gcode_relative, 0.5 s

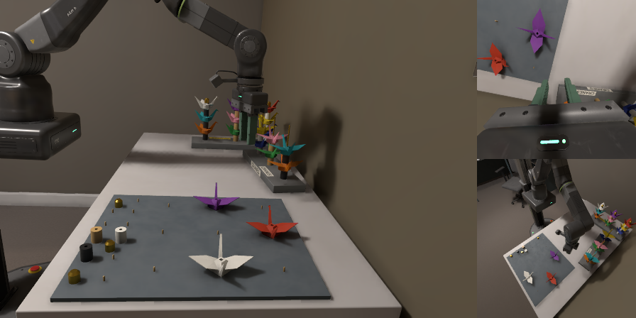R 698 -191 171, 4 1 -100, -36 93 0, 32. Base. Camera 598 -1026 381, 9 95 -31, 99 -7 7

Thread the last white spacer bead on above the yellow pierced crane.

G91 G1 X-87.5 Y-78.6 Z-19.6 A-3.3 B8.7 C11.1 S32.2
